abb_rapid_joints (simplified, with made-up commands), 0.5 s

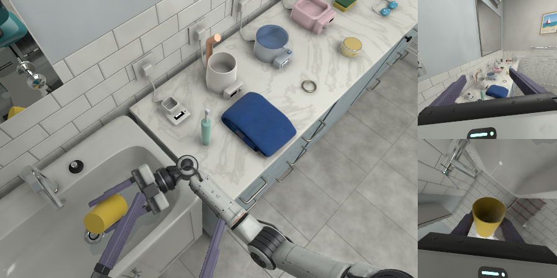R joints 37 -6 2 59 -99 77 67, 607 51 992, 21 98 -1, -85 18 -49, 68. L joints 62 25 -34 136 -124 62 34, 401 -65 1303, 46 -89 -7, -89 -46 7, 128. Torso joints 392. Camera 289 -16 1791, 32 -33 -89, -69 -72 2
T_ROB_R: MoveAbsJ [37.2,-6.1,2.4,59.2,-98.6,76.9,67.2], v10, fine, tool0;
T_ROB_R: g_MoveTo 67.8;
T_ROB_L: MoveAbsJ [62.2,25.1,-34.1,135.6,-124.1,62.4,33.6], v10, fine, tool0;
T_ROB_L: g_MoveTo 128.0;
Set_torso [391.6];

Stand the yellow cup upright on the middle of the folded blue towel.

T_ROB_R: MoveAbsJ [36.8,-6.9,4.0,57.4,-95.8,76.9,84.9], v20, fine, tool0;
T_ROB_R: g_MoveTo 62.1;
T_ROB_L: MoveAbsJ [62.3,25.1,-34.1,135.6,-124.1,62.5,33.6], v10, fine, tool0;
